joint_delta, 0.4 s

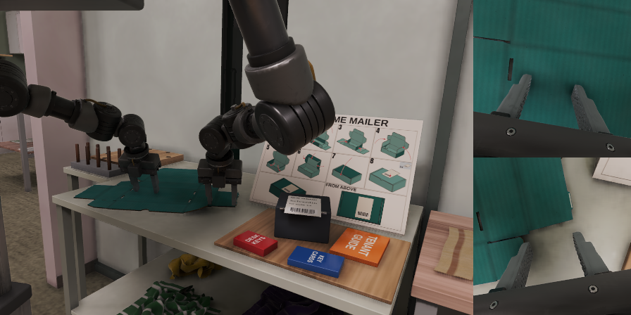R joints 15 25 -38 87 -34 -61 68, 490 -224 33, 37 2 -93, 9 -100 1, 55. L joints 32 -1 -53 52 -13 -58 63, 578 36 18, 39 0 -92, -1 -100 0, 55. Torso joints 945. Base. Camera -385 -404 350, 96 16 -22, 17 -99 3

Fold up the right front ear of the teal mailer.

R500460549548405431552501 L507487495454508531496501 T499 B500500500
